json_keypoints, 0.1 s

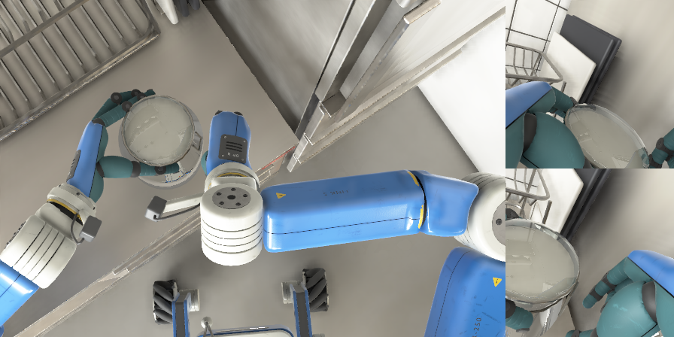R 519 4 272, 4 17 -99, 96 -29 -1, 19, tips 15 23 124, 15 70 126, 6 44 74. L 542 82 284, 23 -89 -40, -97 -26 1, 89, tips 15 5 125, 20 -99 126, 4 -99 126. Camera 380 -28 1341, 10 -2 -100, -8 -100 1
{"right": {"points": [513.6, -16.4, 390.6, 500.2, 9.2, 272.5, 537.2, -1.9, 272.2], "thumb": [15.3, 23.2, 124.3], "index": [15.3, 70.1, 125.6], "middle": [6.1, 43.5, 74.1]}, "left": {"points": [514.6, 188.1, 332.1, 489.9, 67.7, 284.4, 595.0, 95.9, 283.2], "thumb": [15.0, 4.8, 125.0], "index": [20.5, -99.1, 126.2], "middle": [3.7, -98.9, 125.7]}}

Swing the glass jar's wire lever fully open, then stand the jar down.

{"right": {"points": [517.8, 3.3, 388.3, 505.0, 28.9, 270.1, 542.2, 17.5, 270.1], "thumb": [15.3, 23.3, 124.3], "index": [15.1, 70.1, 125.7], "middle": [6.1, 43.7, 74.1]}, "left": {"points": [513.8, 189.1, 333.4, 496.4, 70.8, 285.6, 586.9, 94.9, 284.7], "thumb": [19.1, -34.3, 125.9], "index": [20.5, -77.3, 129.3], "middle": [3.8, -83.1, 125.5]}}
